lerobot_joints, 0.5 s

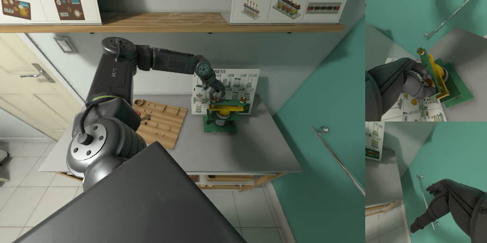R joints 132 57 -118 115 -98 67 -122, 519 -231 406, 0 0 -100, 100 0 0, 81, tips 13 -10 103, 18 89 104, 3 90 105, -11 90 102, -24 88 86. L joints 104 66 -117 96 100 -38 -9, 556 301 235, 1 0 -100, -82 57 0, 20, tips 14 -20 104, 20 -49 105, 9 -54 106, -9 -36 47, -18 -35 43. Torso joints 821. Base. Head 48 52. Camera 103 54 664, 41 46 -79, 74 -67 0
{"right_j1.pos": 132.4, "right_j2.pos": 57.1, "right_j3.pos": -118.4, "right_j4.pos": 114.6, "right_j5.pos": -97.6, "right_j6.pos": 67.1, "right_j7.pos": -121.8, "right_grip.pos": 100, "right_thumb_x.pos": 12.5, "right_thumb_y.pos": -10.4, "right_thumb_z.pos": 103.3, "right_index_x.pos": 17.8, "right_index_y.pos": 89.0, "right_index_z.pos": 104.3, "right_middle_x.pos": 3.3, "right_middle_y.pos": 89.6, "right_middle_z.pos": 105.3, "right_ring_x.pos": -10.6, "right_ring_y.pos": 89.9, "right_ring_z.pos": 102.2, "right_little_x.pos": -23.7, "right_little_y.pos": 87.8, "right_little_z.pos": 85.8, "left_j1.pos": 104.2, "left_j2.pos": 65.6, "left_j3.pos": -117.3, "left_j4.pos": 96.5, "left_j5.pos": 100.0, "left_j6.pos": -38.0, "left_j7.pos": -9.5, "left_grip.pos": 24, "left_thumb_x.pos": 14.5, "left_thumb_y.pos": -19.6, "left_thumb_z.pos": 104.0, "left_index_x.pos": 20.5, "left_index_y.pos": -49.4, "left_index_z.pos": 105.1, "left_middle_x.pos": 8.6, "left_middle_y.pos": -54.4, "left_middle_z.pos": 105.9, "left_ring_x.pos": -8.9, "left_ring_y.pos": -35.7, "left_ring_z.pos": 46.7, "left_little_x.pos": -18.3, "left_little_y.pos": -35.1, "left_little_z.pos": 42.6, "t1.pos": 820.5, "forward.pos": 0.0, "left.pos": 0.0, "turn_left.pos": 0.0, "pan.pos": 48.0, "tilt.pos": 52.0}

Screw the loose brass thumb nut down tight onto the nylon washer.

{"right_j1.pos": 132.5, "right_j2.pos": 57.1, "right_j3.pos": -118.4, "right_j4.pos": 114.7, "right_j5.pos": -97.6, "right_j6.pos": 67.2, "right_j7.pos": -121.7, "right_grip.pos": 100, "right_thumb_x.pos": 12.5, "right_thumb_y.pos": -10.3, "right_thumb_z.pos": 103.3, "right_index_x.pos": 17.8, "right_index_y.pos": 89.0, "right_index_z.pos": 104.3, "right_middle_x.pos": 3.3, "right_middle_y.pos": 89.6, "right_middle_z.pos": 105.3, "right_ring_x.pos": -10.6, "right_ring_y.pos": 89.9, "right_ring_z.pos": 102.2, "right_little_x.pos": -23.7, "right_little_y.pos": 87.8, "right_little_z.pos": 85.8, "left_j1.pos": 104.9, "left_j2.pos": 66.0, "left_j3.pos": -117.0, "left_j4.pos": 96.7, "left_j5.pos": 100.0, "left_j6.pos": -39.0, "left_j7.pos": -9.0, "left_grip.pos": 42, "left_thumb_x.pos": 13.0, "left_thumb_y.pos": -11.6, "left_thumb_z.pos": 104.1, "left_index_x.pos": 21.1, "left_index_y.pos": -62.2, "left_index_z.pos": 105.5, "left_middle_x.pos": 10.0, "left_middle_y.pos": -64.5, "left_middle_z.pos": 105.1, "left_ring_x.pos": -8.9, "left_ring_y.pos": -35.7, "left_ring_z.pos": 47.7, "left_little_x.pos": -18.3, "left_little_y.pos": -34.1, "left_little_z.pos": 44.6, "t1.pos": 820.6, "forward.pos": 0.0, "left.pos": -0.2, "turn_left.pos": 0.0, "pan.pos": 48.0, "tilt.pos": 52.0}
